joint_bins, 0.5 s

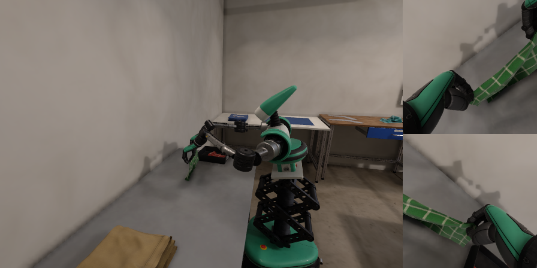R joints 99 3 -75 70 50 -81 55, 631 103 138, 1 1 -100, 99 16 1, 0, tips 15 48 121, 21 59 125, 4 57 124, -12 53 122, -28 55 109. L joints 109 73 -87 111 66 -72 49, 571 317 144, 2 1 -100, -99 -15 -2, 0, tips 16 -49 121, 17 -61 126, 4 -55 124, -13 -52 122, -27 -53 110. Torso joints 167. Base. Camera 23 1377 681, 38 -88 -29, -92 -40 -1

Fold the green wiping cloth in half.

127 143 125 160 129 124 137 0 128 128 128 128 128 128 128 128 128 128 128 128 128 128 128 126 147 131 163 120 118 151 0 128 128 128 128 128 128 128 128 128 128 128 128 128 128 128 128 128 128 128
